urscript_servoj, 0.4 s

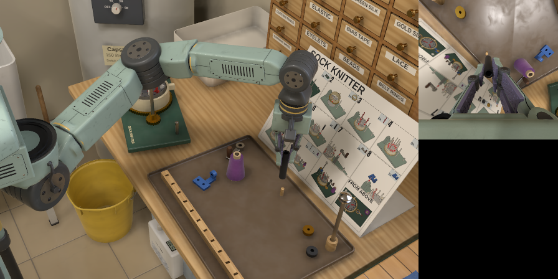R joints -30 105 83 80 76 99 76, 786 -120 144, 0 -1 -100, -78 62 -1, 15. Torso joints 607. Base. Camera 195 -811 1016, 35 64 -68, 88 -47 2
servoj([-0.5216, 1.8353, 1.4452, 1.4047, 1.3258, 1.7273, 1.3207])
rq_move(222)
set_torso([0.607])
set_base([0.000, 0.000, 0.0000])

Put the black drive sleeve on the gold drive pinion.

servoj([-0.6661, 1.9203, 1.3399, 1.4195, 1.2452, 1.8358, 1.4010])
rq_move(255)
set_base([0.000, 0.000, 0.0001])
